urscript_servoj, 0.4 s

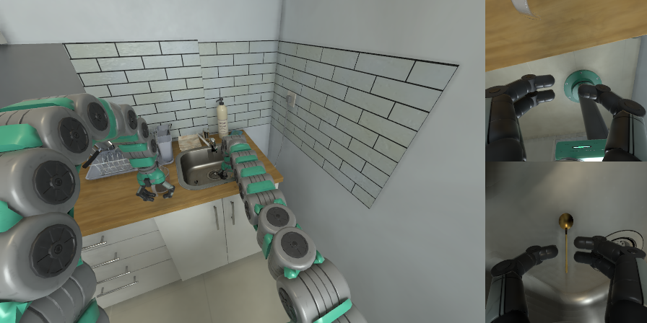R joints -11 29 4 1 2 27 -61, 886 -135 29, 14 5 -99, 44 89 11, 20, tips 0 -19 130, 12 18 131, -12 18 131. L joints -5 9 2 22 -4 22 87, 603 183 241, 0 0 -100, -14 -99 0, 30, tips 0 25 130, 12 -23 131, -12 -23 131. Camera 35 -20 797, 78 -19 -60, -23 -97 0
servoj([-0.1928, 0.5075, 0.0777, 0.0158, 0.0360, 0.4713, -1.0709]) # right
rq_move(214) # right
set_thumb([0.000, -0.019, 0.130]) # right
set_index([0.012, 0.018, 0.131]) # right
set_middle([-0.012, 0.018, 0.131]) # right
servoj([-0.0931, 0.1589, 0.0374, 0.3797, -0.0729, 0.3819, 1.5164]) # left
rq_move(194) # left
set_thumb([0.000, 0.025, 0.130]) # left
set_index([0.012, -0.023, 0.131]) # left
set_middle([-0.012, -0.023, 0.131]) # left

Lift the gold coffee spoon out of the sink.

servoj([-0.1862, 0.5200, 0.0764, -0.0016, 0.0543, 0.4841, -1.0711]) # right
rq_move(223) # right
set_thumb([0.000, -0.017, 0.129]) # right
set_index([0.012, 0.016, 0.130]) # right
set_middle([-0.012, 0.016, 0.130]) # right
rq_move(195) # left
set_thumb([0.000, 0.024, 0.130]) # left
set_index([0.012, -0.022, 0.131]) # left
set_middle([-0.012, -0.022, 0.131]) # left
